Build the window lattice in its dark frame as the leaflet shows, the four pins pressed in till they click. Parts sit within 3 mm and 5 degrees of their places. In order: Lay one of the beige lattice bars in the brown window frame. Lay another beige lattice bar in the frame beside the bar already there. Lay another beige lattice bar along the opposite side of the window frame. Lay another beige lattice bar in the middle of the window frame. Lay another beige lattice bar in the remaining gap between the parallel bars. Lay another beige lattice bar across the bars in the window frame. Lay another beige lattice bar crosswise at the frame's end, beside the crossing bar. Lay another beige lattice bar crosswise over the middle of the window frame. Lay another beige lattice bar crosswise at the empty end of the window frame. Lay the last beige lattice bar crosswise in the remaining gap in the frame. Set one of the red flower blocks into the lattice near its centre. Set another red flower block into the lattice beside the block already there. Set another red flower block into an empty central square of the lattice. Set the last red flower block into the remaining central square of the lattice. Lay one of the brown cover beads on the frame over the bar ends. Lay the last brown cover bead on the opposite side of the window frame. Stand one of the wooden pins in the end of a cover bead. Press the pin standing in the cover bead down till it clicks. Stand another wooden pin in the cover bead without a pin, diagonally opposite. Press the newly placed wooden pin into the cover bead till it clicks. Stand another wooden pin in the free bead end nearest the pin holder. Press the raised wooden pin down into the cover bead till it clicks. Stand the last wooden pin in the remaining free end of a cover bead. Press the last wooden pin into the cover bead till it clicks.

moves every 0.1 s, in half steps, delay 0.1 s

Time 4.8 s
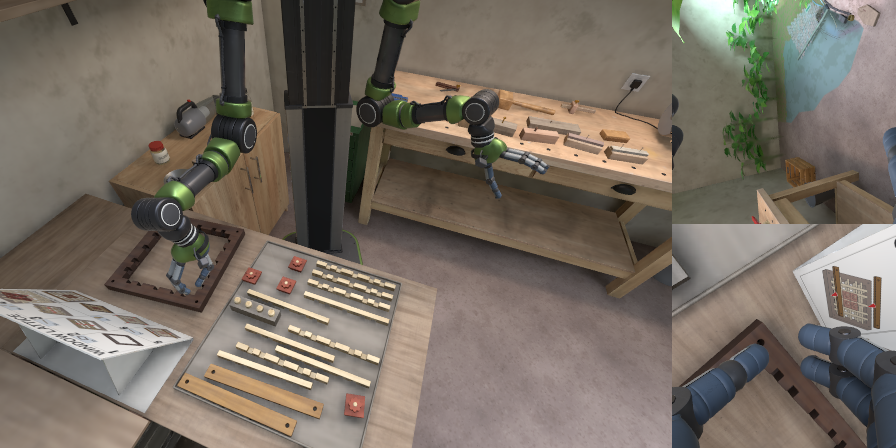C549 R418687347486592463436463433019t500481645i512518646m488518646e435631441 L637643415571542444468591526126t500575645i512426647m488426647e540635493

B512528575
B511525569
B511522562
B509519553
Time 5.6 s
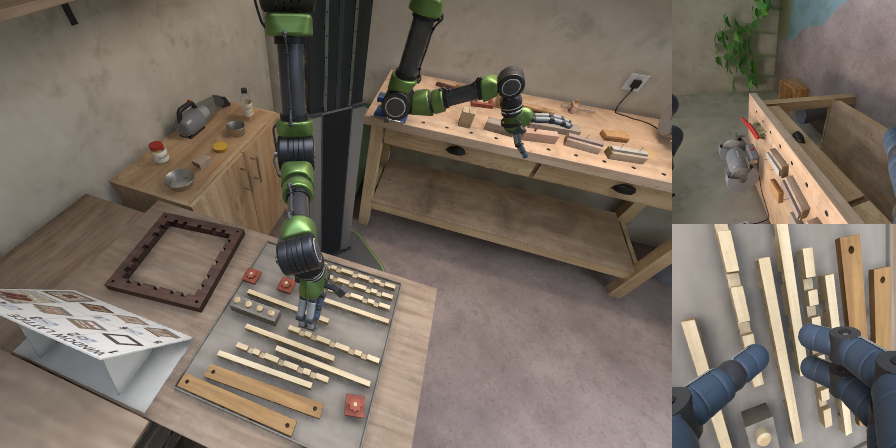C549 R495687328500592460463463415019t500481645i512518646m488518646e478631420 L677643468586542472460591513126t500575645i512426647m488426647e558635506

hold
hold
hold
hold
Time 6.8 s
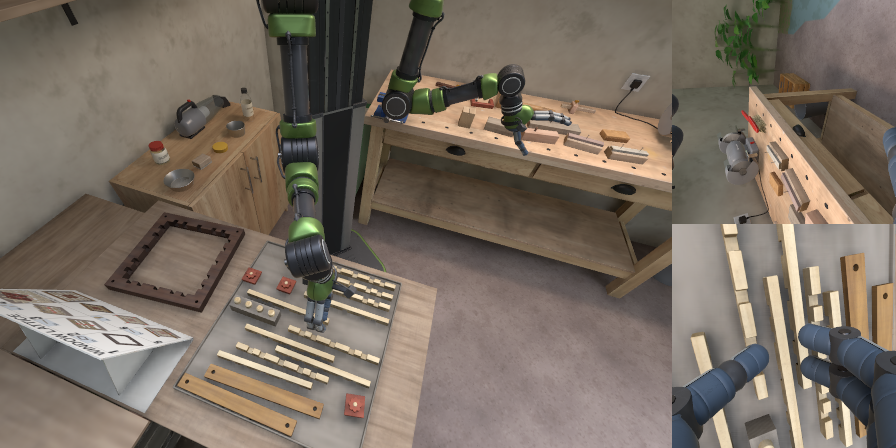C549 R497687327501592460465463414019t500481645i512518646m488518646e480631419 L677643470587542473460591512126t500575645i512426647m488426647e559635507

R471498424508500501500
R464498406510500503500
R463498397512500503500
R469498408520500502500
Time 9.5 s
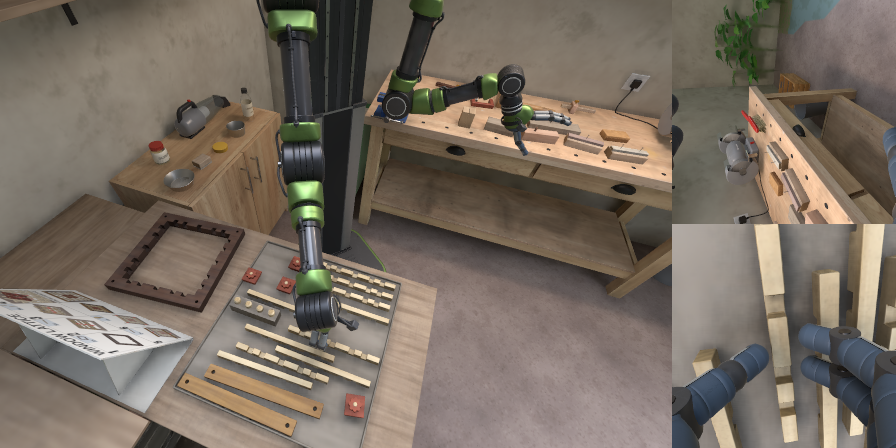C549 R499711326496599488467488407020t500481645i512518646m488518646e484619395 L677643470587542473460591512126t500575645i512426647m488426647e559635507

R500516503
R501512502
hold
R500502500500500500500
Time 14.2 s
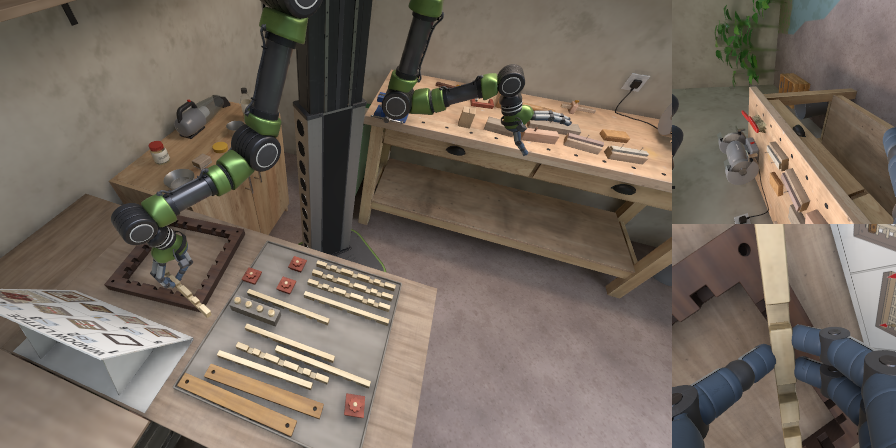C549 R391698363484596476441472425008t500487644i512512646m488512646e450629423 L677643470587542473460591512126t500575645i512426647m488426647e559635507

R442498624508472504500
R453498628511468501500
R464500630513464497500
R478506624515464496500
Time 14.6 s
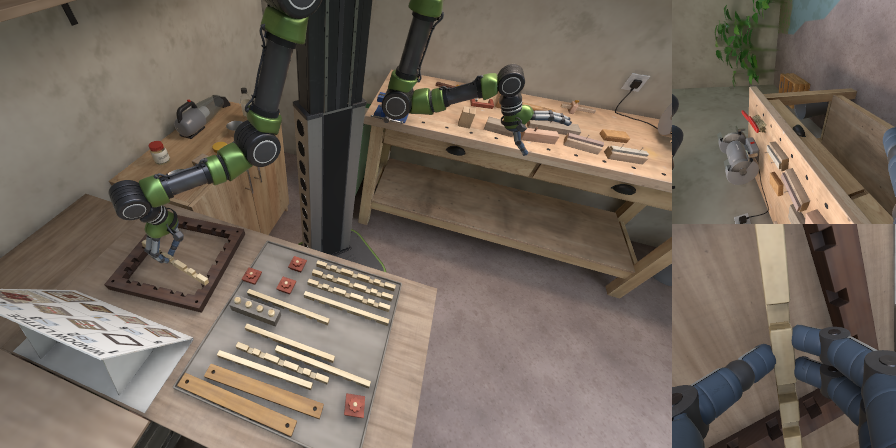C549 R380698384487596477454473415008t500487644i512512646m488512646e450630430 L677643470587542473460591512126t500575645i512426647m488426647e559635507

R488516614515464493500
R496530589515470493500
R499540564511478494500
R501538537508488497500
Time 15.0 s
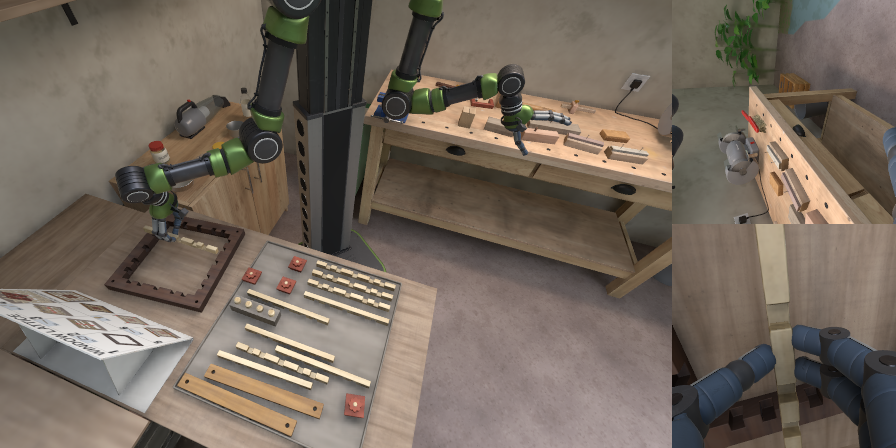C549 R376701404495598483473482406008t500487644i512512646m488512646e451631435 L677643470587542473460591512126t500575645i512426647m488426647e559635507

R502530519504494499500
hold
R501506502
hold
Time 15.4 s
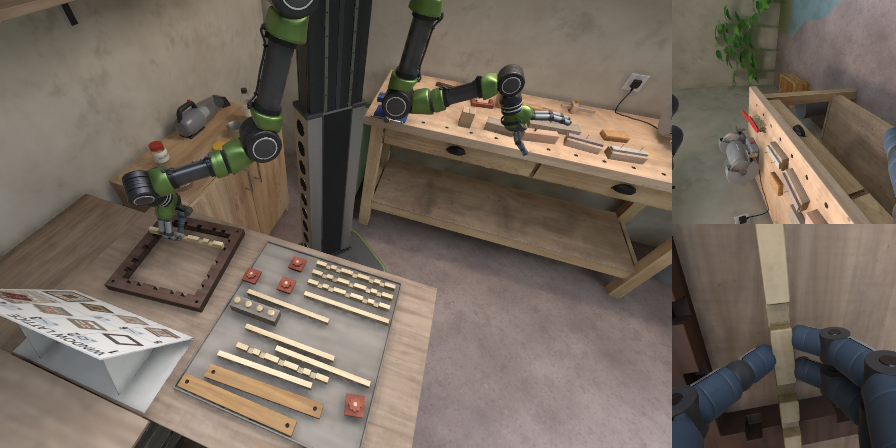C549 R377707409497599486478485404008t500487644i512512646m488512646e451631436 L677643470587542473460591512126t500575645i512426647m488426647e559635507

hold
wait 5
R503500500
R503500498502500496500
R503504498
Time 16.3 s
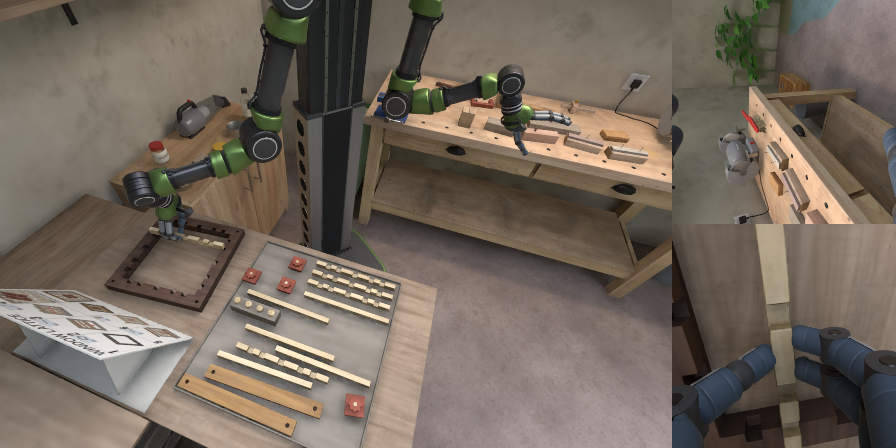C549 R377707408497599486478486404008t500487644i512512646m488512646e451631436 L677643470587542473460591512126t500575645i512426647m488426647e559635507

R502506499
R501510502502500499500
R501512502
R501512502
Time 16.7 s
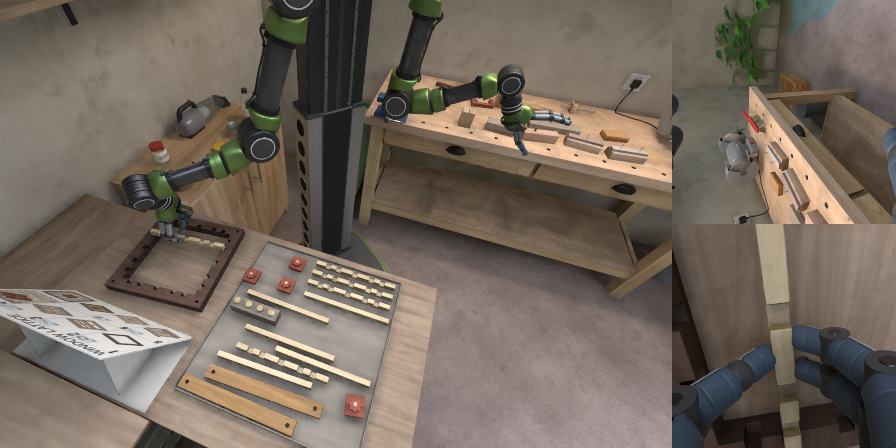C549 R377709408499599487478487403008t500487644i512512646m488512646e449631435 L677643470587542473460591512126t500575645i512426647m488426647e559635507

R501512502
R501510502
R500510503
R501510502t500526486i500476487
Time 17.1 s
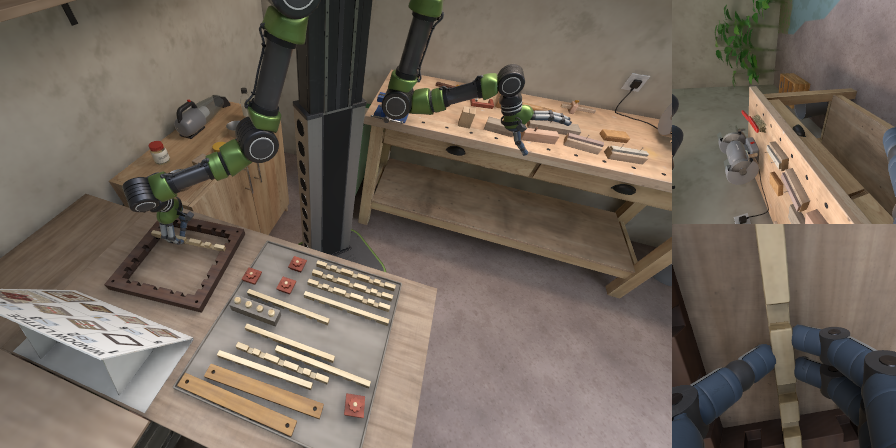C549 R377711408499599487478487403008t500487644i512512646m488512646e449631434 L677643470587542473460591512126t500575645i512426647m488426647e559635507

R501512502
R501512502
R500510503
R500508503
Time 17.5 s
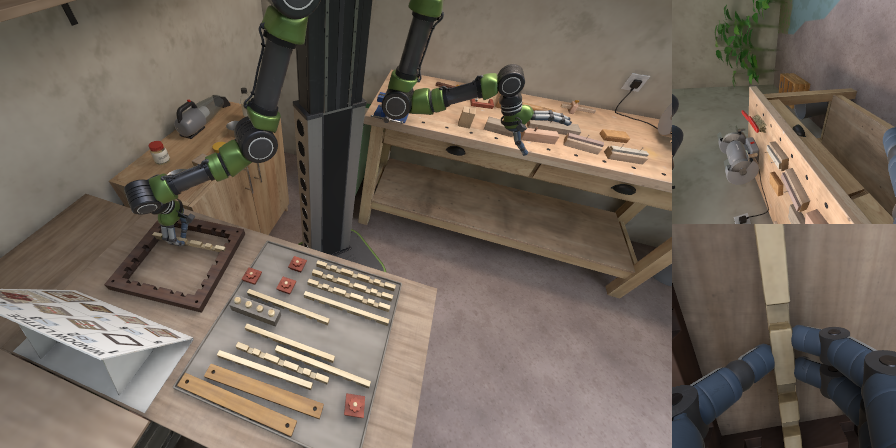C549 R377713408499599487477487403008t500487644i512511646m488512646e448630434 L677643470587542473460591512126t500575645i512426647m488426647e559635507

hold
R501502502
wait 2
Rt500514494i500487495m500488495
Rt500499500i500499500m500499500
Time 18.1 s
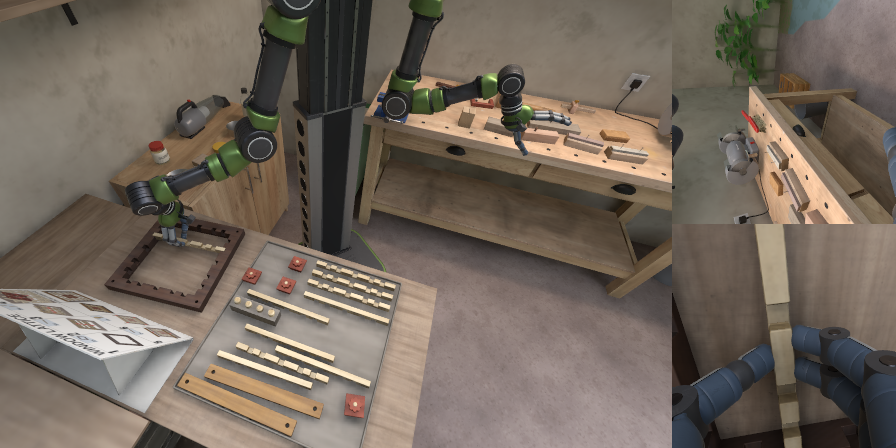C549 R377714408499599487477487403008t500487644i512511646m488512646e448630434 L677643470587542473460591512126t500575645i512426647m488426647e559635507

Rt500498500i500501500m500501500
R501500502t500497500i500503500m500503500
hold
hold
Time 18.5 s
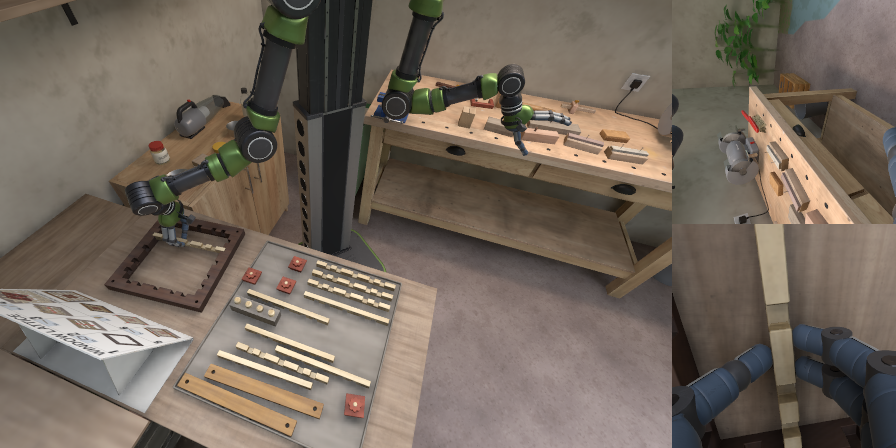C549 R377714408499599487478487403013t500484644i512514646m488514646e448630434 L677643470587542473460591512126t500575645i512426647m488426647e559635507

R501496502
R501492502t500500501i500502500m500502500
R500484500t500499501
R500474500i500502500m500502500
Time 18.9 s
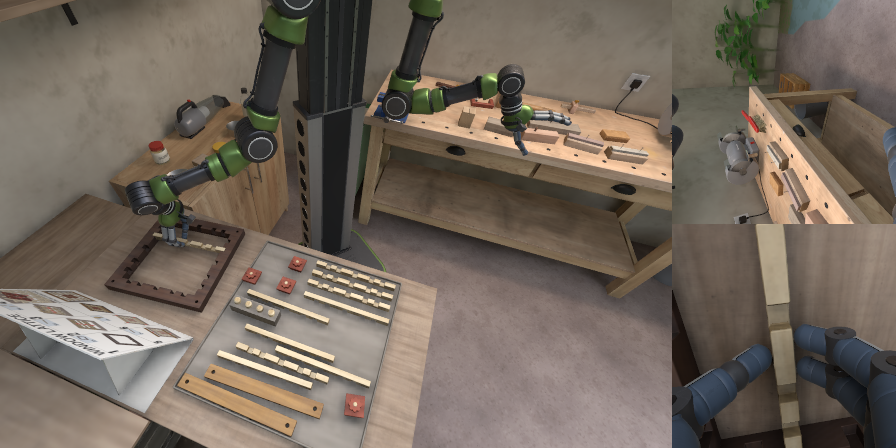C549 R377714408499599487477487403016t500483645i512516646m488516646e448630434 L677643470587542473460591512126t500575645i512426647m488426647e559635507

R505460496498500501500t500498500i500502500
R512446486497500502500t500499500
R531444465495502507500
R556456438492502509500
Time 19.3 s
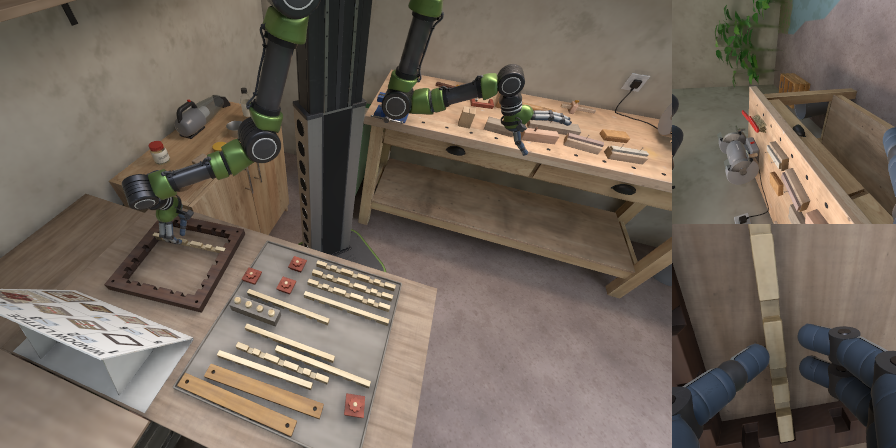C549 R378707406498599486478486404019t500482645i512518646m488517646e450631435 L677643470587541473460591512126t500575645i512426647m488426647e559635507

R579472423489502511500
R592486416486502511500
R600494420483502511500
R605498423482504509500
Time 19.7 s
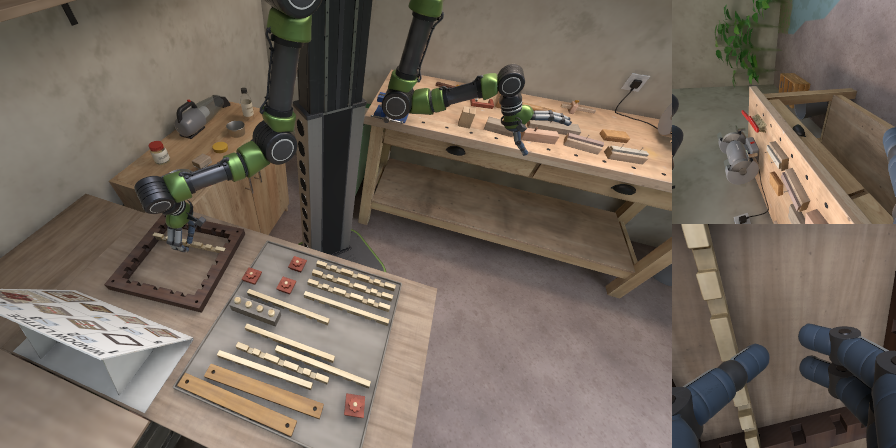C549 R391702393491598480477479405019t500482645i512518646m488517646e461634437 L677643470587542474460591512126t500575645i512426647m488426647e559635507

R611500431483504508500
R613500437482504506500
R616500444482502504500
R619500450483502501500
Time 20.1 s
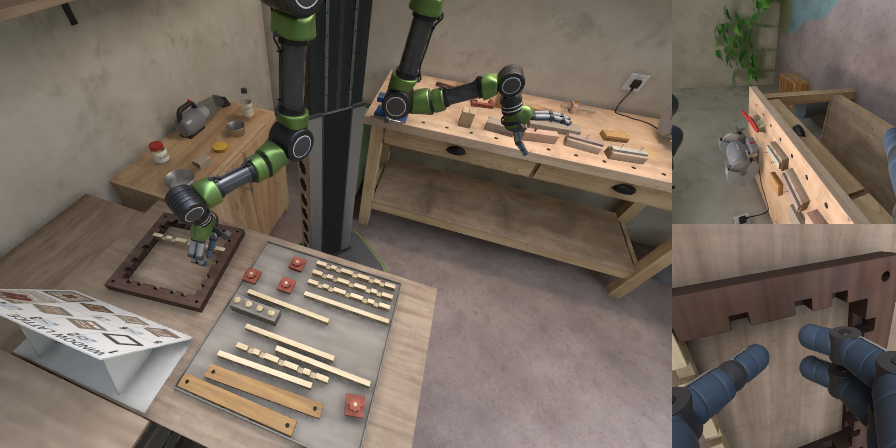C549 R410702381485595471477468408019t500482645i512518646m488517646e472635443 L677643470587542474460591512126t500575645i512426647m488426647e559635507

R622500458484502500500
R623500462485504497500
R625500468488504494500
R627500474489504493500
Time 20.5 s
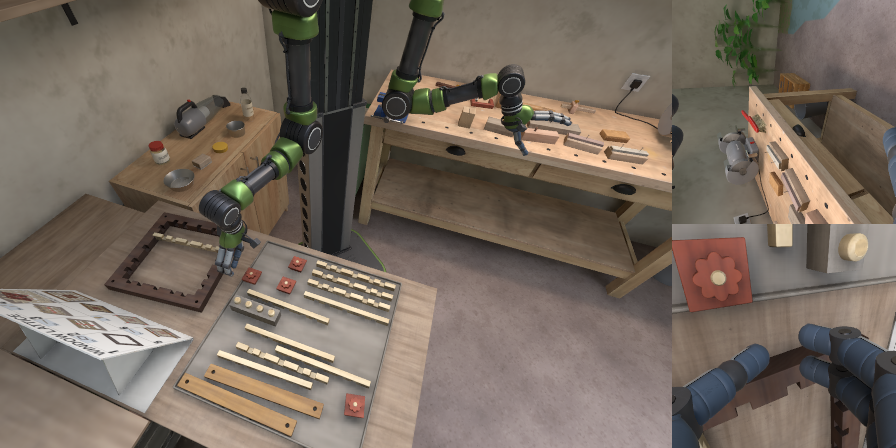C549 R432702373484592464475461411019t500482645i512518646m488517646e478635451 L677643470587542474460591512126t500575645i512426647m488426647e559635507

R628502479493502491500
R627500484494502489500
R628500489497502487500
R629500493502502486500
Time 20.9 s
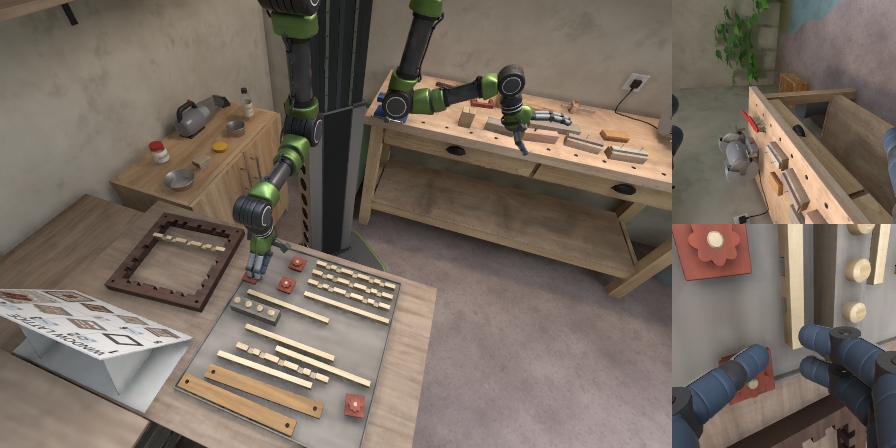C549 R454702369487591461472459414019t500482645i512518646m488517646e479635458 L677643470587542474460591512126t500575645i512426647m488426647e559635507

R630500500506502485500
R629500503510502487500
R630500510513502487500
R628500514517500489500
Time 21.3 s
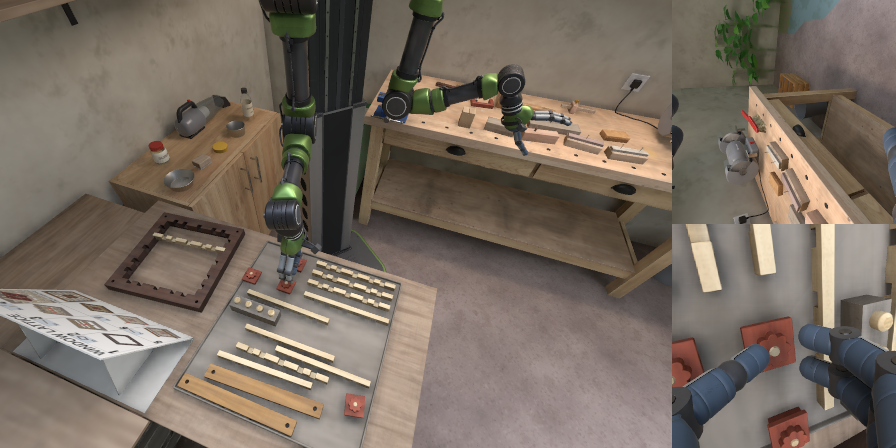C549 R477702369493593464467464413019t500482645i512518646m488517646e477635460 L677643470587542474460591512126t500575645i512426647m488426647e559635507

R627500523518500491500
R626500528521500494500
R621502535522500496500
R613506541523498497500
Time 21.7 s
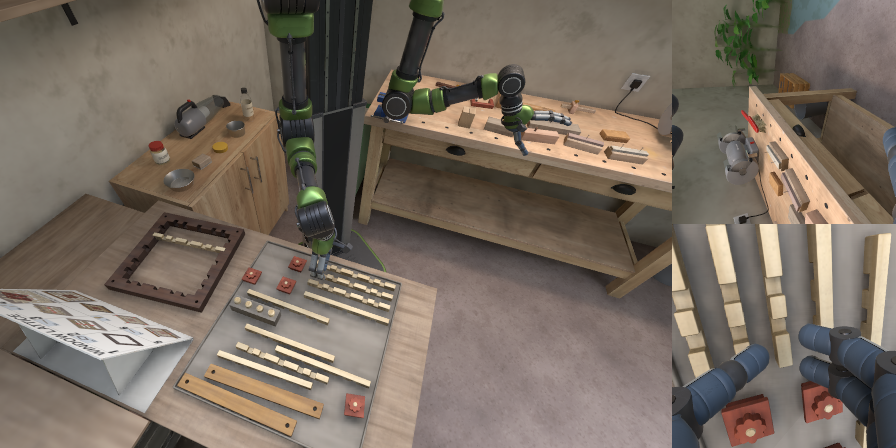C549 R499702373496597475466475409019t500482645i512518646m488517646e474635456 L677643470587542474460591512126t500575645i512426647m488426647e559635507

R595516540522498498500
R573528535517498499500
R547532524513500500500
R524530514
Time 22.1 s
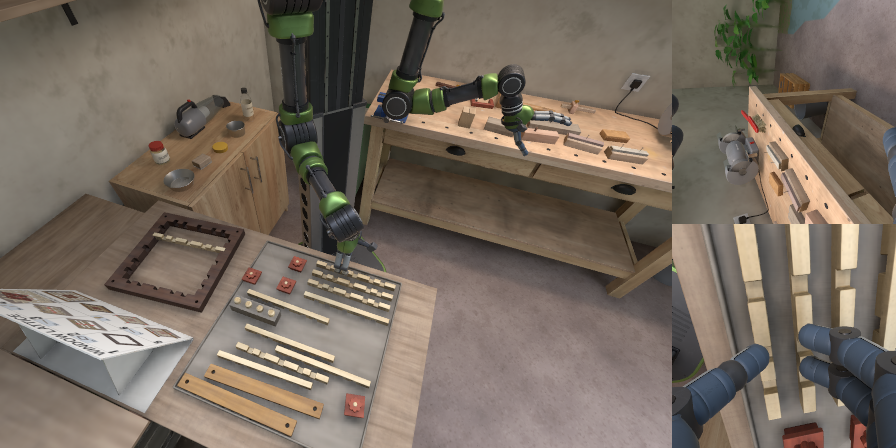C549 R515705380495599486467486407019t500482645i512518646m488517646e475636450 L677643470587542474460591512126t500575645i512426647m488426647e559635507

R511520507
hold
hold
R498500501
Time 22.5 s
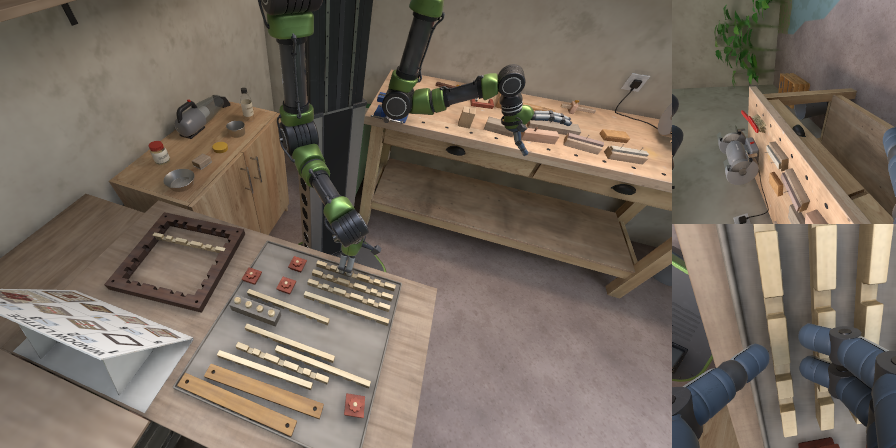C549 R517708381495599489467488407019t500482645i512518646m488517646e476636448 L677643470587542473460591512126t500575645i512426647m488426647e559635507

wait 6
R495506504
R495514504500498500500
R495522504
R497524502
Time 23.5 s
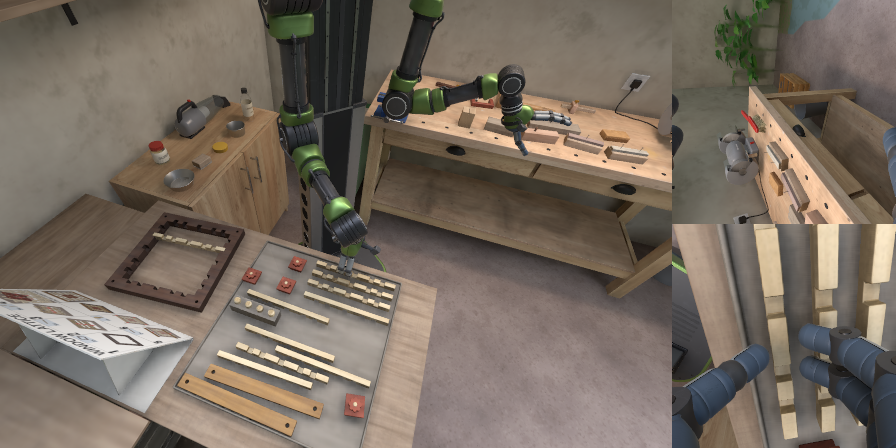C549 R517709382496599489467488406019t500482645i512518646m488517646e476636448 L677643470587542473460591512126t500575645i512426647m488426647e559635507

R497522502
R498518501
R498512501
R498508501
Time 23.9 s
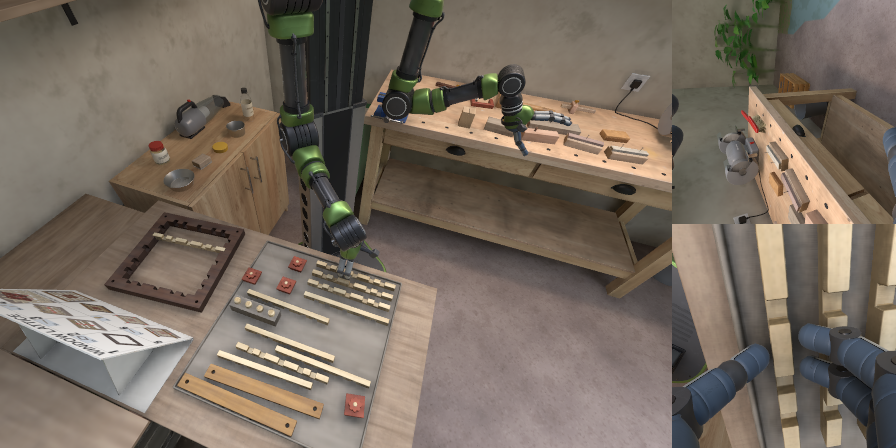C549 R517714382496599489467488406019t500482645i512518646m488517646e476636447 L677643470587542473460591512126t500575645i512426647m488426647e559635507

hold
hold
hold
Rt500503500i500496500m500497500
Rm500496500
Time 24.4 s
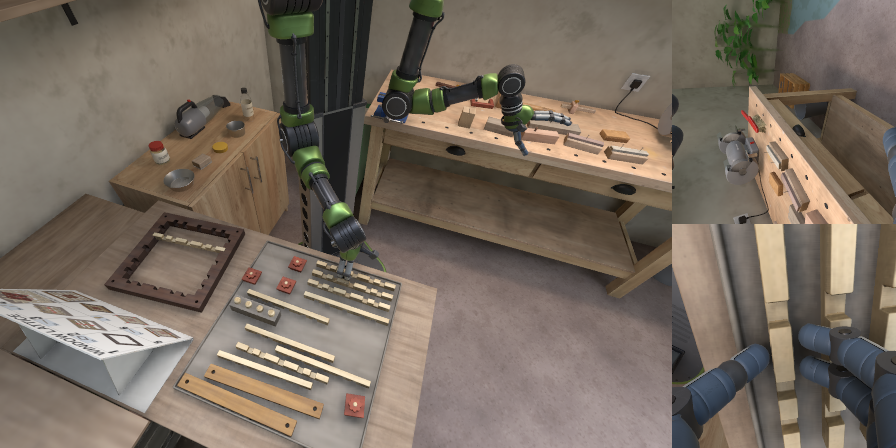C549 R516715382496599489467488406019t500482645i512518646m488517646e477636447 L677643470587542473460591512126t500575645i512426647m488426647e559635507

Rt500504500i500496500
Rt500504500i500496500m500496500
Rt500501500i500496500m500496500
Ri500500501m500501500
Rt500511496i500492497m500492497
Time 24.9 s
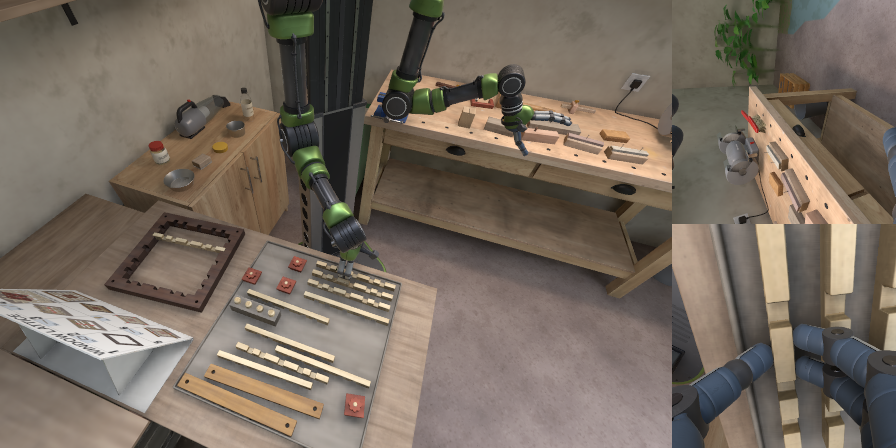C549 R517715382496599489467488406012t500485645i512514647m488514647e477636447 L677643470587542473460591512126t500575645i512426647m488426647e559635507

Rt500523488i500483492m500483492
Rt500530482i500476487m500476488
Rt500528483
Ri500476487m500476488
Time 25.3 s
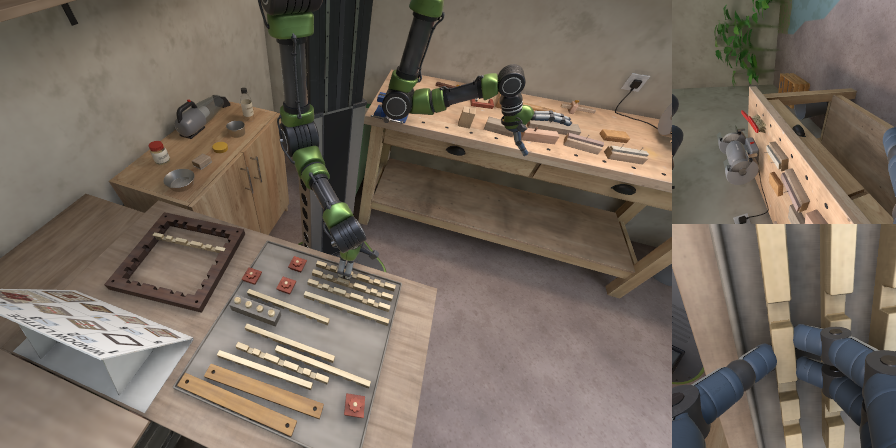C549 R517715382496599489467488406008t500488644i512513646m488513646e477636447 L677643470587542473460591512126t500575645i512426647m488426647e559635507

Rt500526485m500475488
hold
hold
R498484501
R498470501
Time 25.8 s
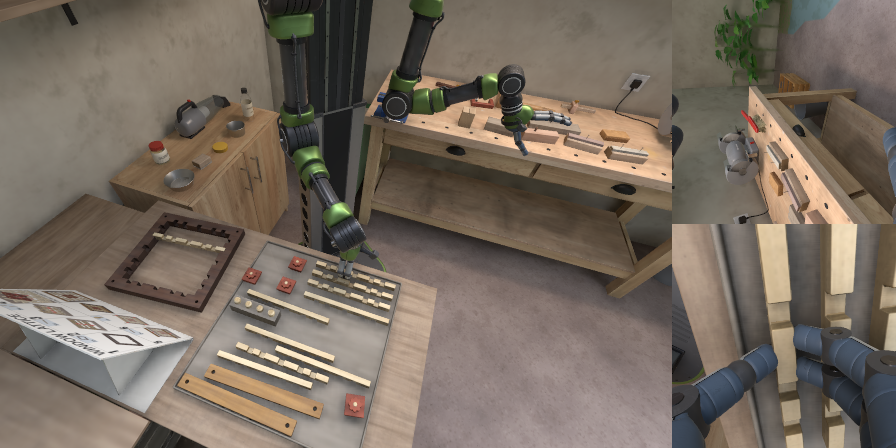C549 R516715382496599489467488406008t500488644i512513646m488513646e477636447 L677643470587542473460591512126t500575645i512426647m488426647e559635507

R490448497499500498500
R477436490495500497500
R447432478488500497500
R417442466480500498500
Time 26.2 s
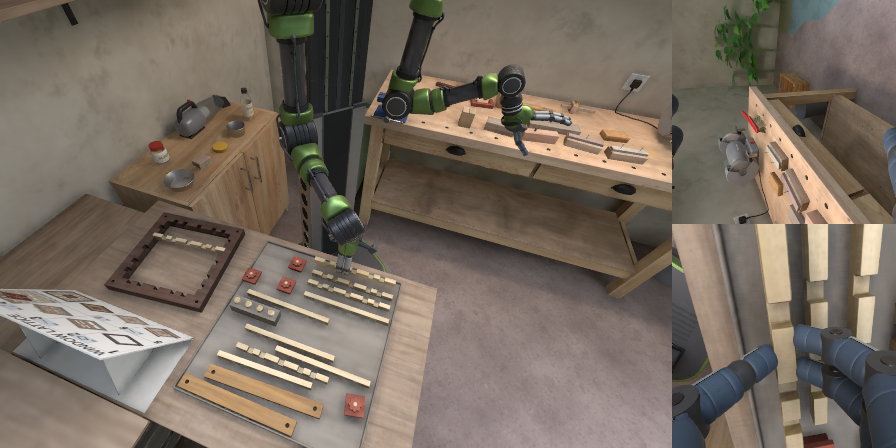C549 R514706380497599487467487406008t500488644i512513646m488513646e476636449 L677643470587542473460591512126t500575645i512426647m488426647e559635507

R391464461476500498500
R378482461474500500500
R370494470475498504500
R369498478475498507500
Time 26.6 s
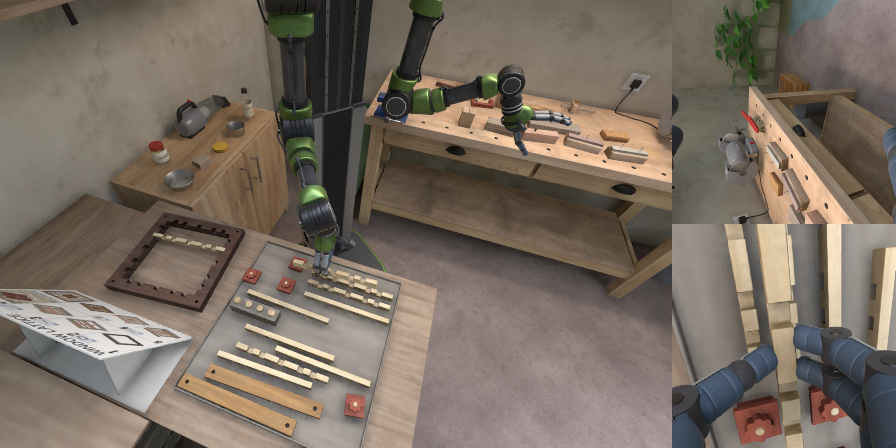C549 R496700373499596474467475409008t500488644i512513646m488513646e474635456 L677643470587542473460591512126t500575645i512426647m488426647e559635507

R368500487477498510500
R367502495481498512500
R366502501485498514500
R367500508488498514500
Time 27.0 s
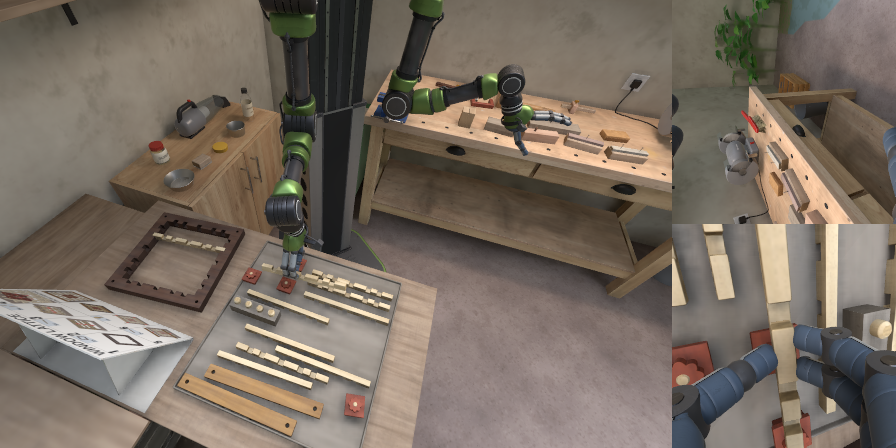C549 R473700370495592462470462412008t500488644i512513646m488513646e477635462 L677643470587542473460591512126t500575645i512426647m488426647e559635507

R366500514491498515500
R366500521497496515500
R367500525501496514500
R368500529504498512500
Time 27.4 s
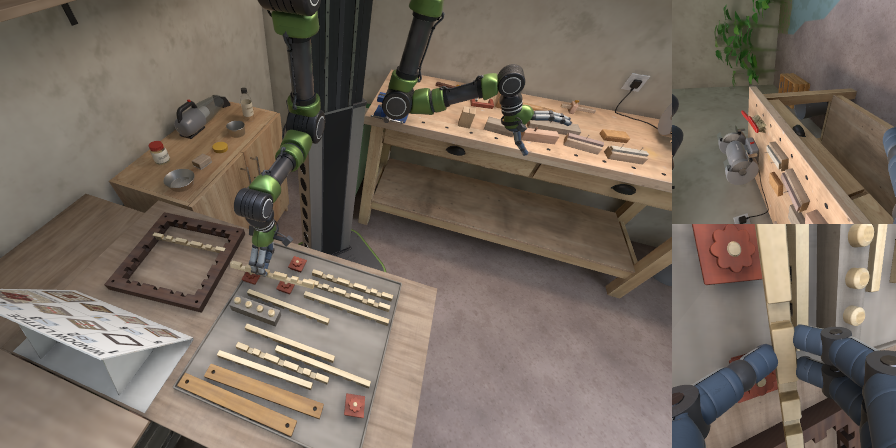C549 R450700372489590457475456414008t500488644i512513646m488513646e481634462 L677643470587542473460591512126t500575645i512426647m488426647e559635507

R369500537507498512500
R371500543510498510500
R373500549513498507500t500525486i500475487m500475487
R377500553515498503500
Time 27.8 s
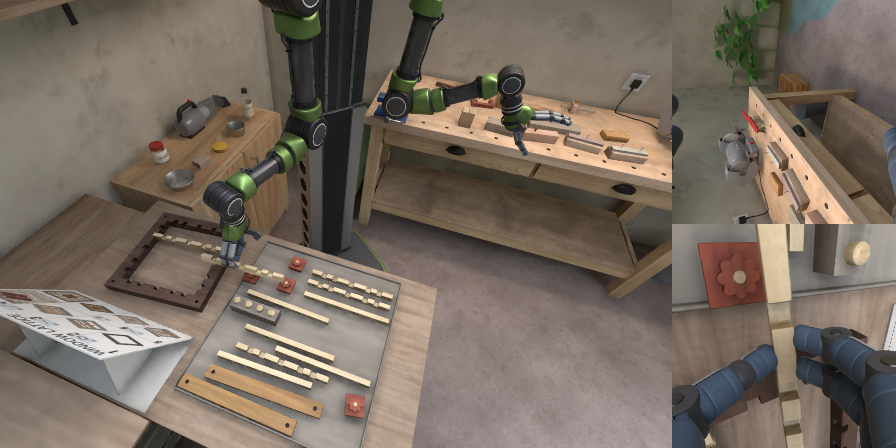C549 R428700378485591461479458412008t500488644i512513646m488513646e482635456 L677643470587542473460591512126t500575645i512426647m488426647e559635507

R379500559517498502500
R381500565517498499500
R384500573519500498500
R389500579518500496500
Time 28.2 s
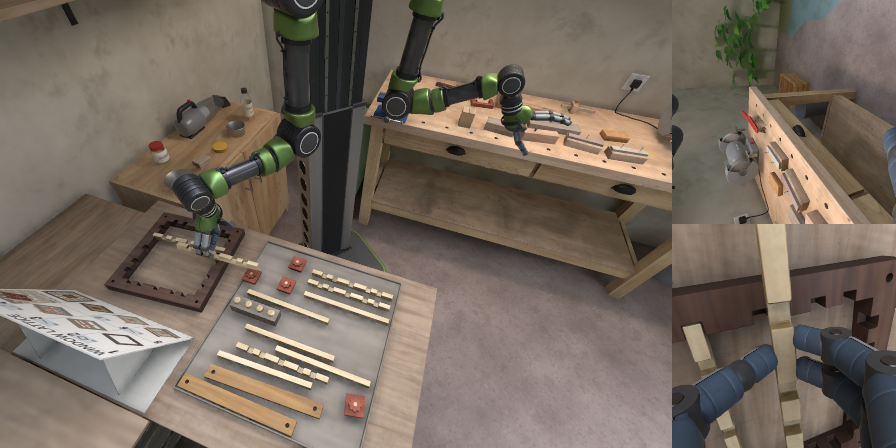C549 R407700389486594469480466408008t500488644i512512646m488513646e477636448 L677643470587542473460591512126t500575645i512426647m488426647e559635507

R395498587518500494500
R402500592518498491500
R412506592517500489500
R422514589514500489500
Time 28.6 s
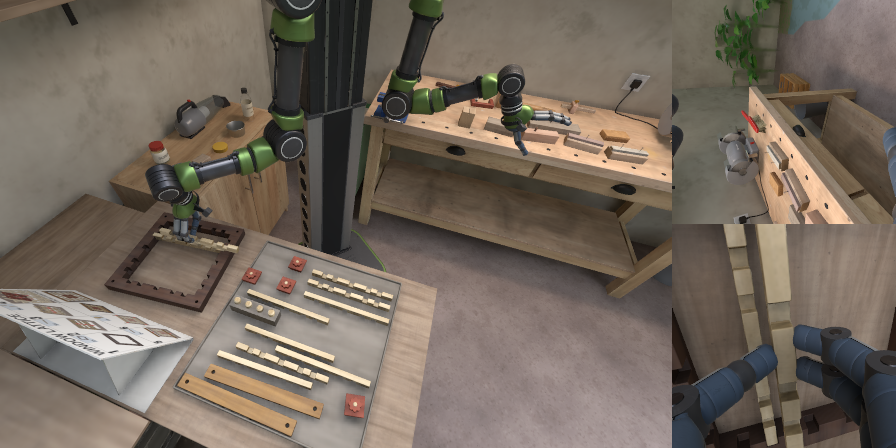C549 R389700403490597478479477405008t500488644i512512646m488513646e467635442 L677643470587542473460591512126t500575645i512426647m488426647e559635507

R440524575513500490500
R457530559509500493500
R476530537 L501500502
R488524520
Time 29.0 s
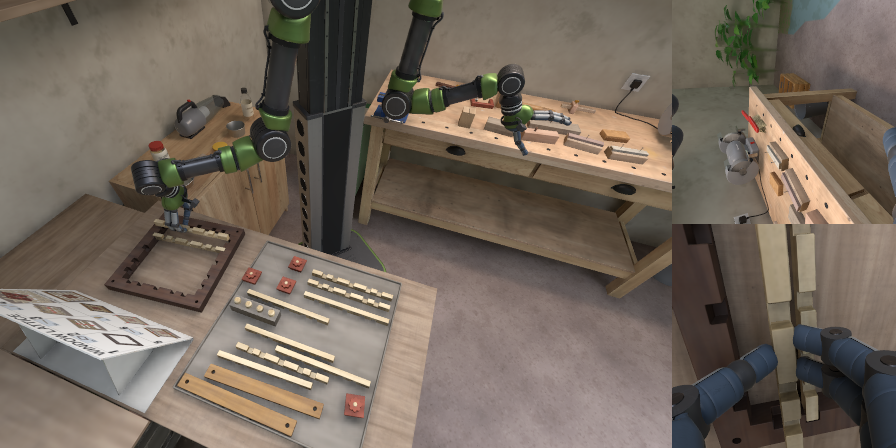C549 R379704416496599484478484404008t500488644i512512646m488513646e457633440 L677643470587542473460591512126t500575645i512426647m488426647e559635507

R497514510
hold
hold
hold
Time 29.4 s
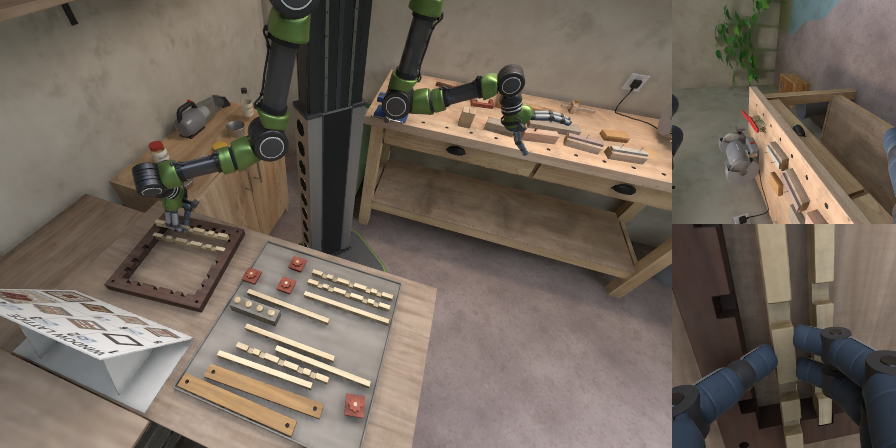C549 R379707417496599485478485404008t500488644i512512646m488513646e455633440 L677643470587542473460591512126t500575645i512426647m488426647e559635507

R500500500
R502502499
R502504499
R502508499
R501510502
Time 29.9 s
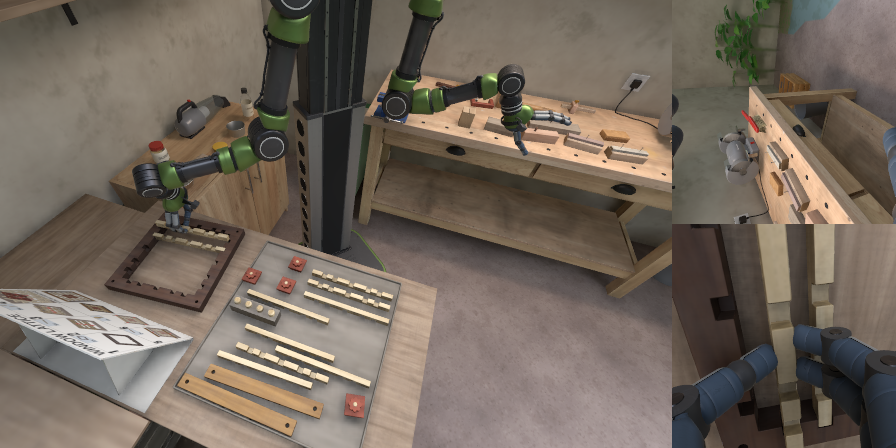C549 R379707417496599485478485404008t500488644i512512646m488513646e455633439 L677643470587542473460591512126t500575645i512426647m488426647e559635506

R501512502499500498500
R501512502t500525487i500474486
R501510502
R501510502
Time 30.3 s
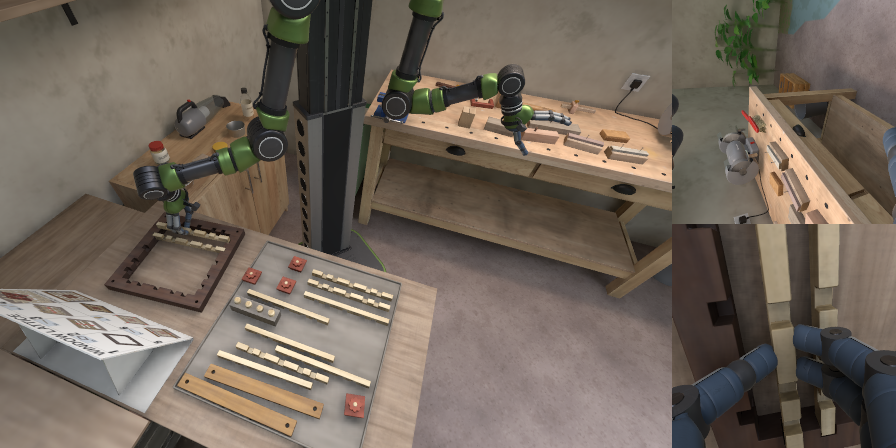C549 R379710417497599485478485404008t500488644i512512646m488513646e455633439 L677643470587542473460591512126t500575645i512426647m488426647e559635506

R501512502
R501512502
R501512502
R500512503
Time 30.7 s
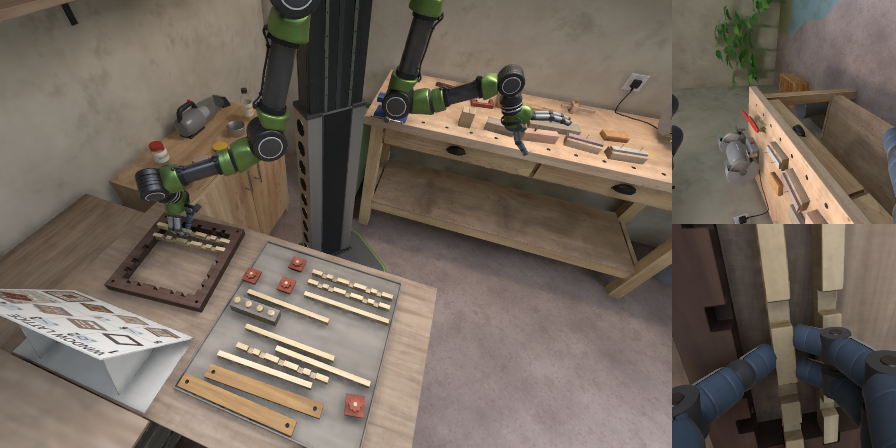C549 R379711417497599485478484404008t500488644i512512646m488512646e455633439 L677643470587542473460591512126t500575645i512426647m488426647e559635507

R498514501
R498512501
hold
hold
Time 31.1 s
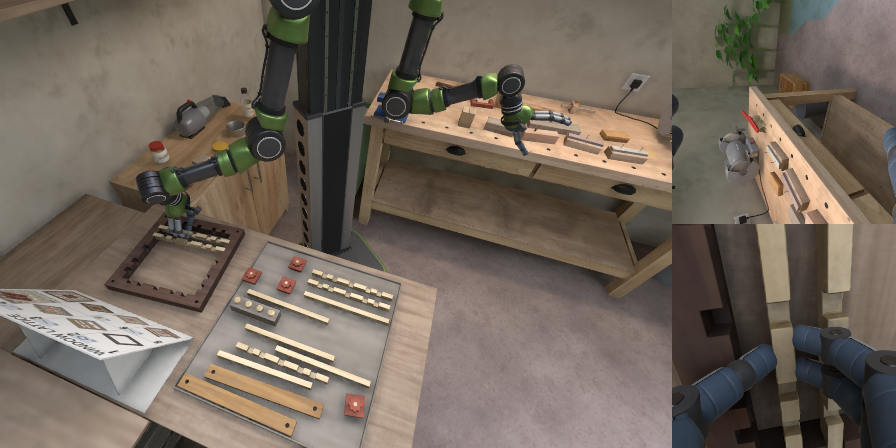C549 R379714417497599485478485404008t500488644i512512646m488512646e454632439 L677643470587542473460591512126t500575645i512426647m488426647e559635507

hold
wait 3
Rt500513494i500486494m500487494
Rt500501500i500499500m500499500
Rt500499500i500501500m500501500
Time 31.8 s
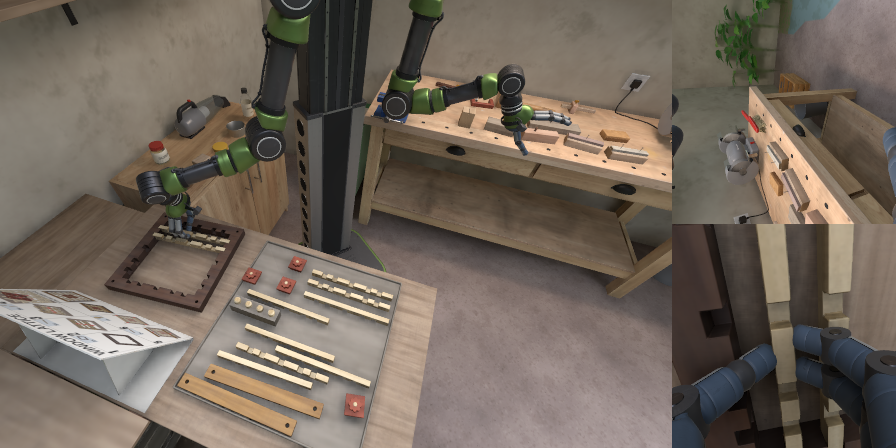C549 R379714417497599485478484404008t500487644i512512646m488512646e454632439 L677643470587542473460591512126t500575645i512426647m488426647e559635507

Rt500498500i500503500m500503500
Rt500498500
hold
Rt500497500
hold
R501498502
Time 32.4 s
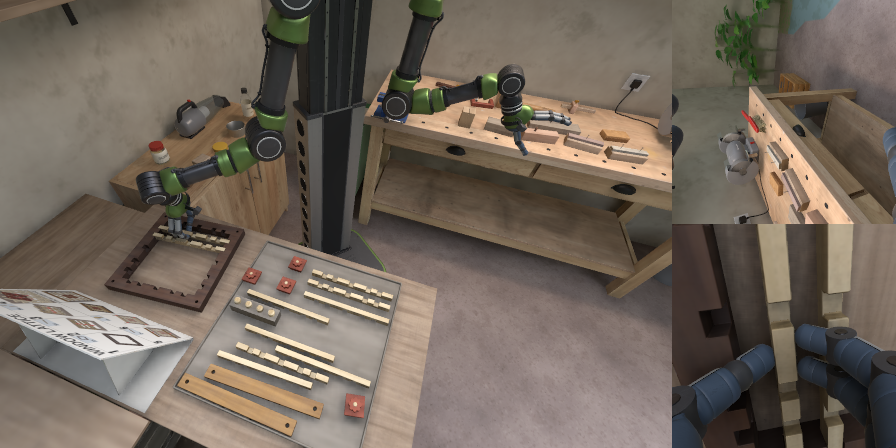C549 R379714417497599485478485404013t500486643i512516646m488516646e454632439 L677643470587542473460591512126t500575645i512426647m488426647e559635507

R501494502t500497501
R501486502t500497501
R501474502t500497501
R500458497t500499501i500501500
R503440488498500501500i500502500m500501500
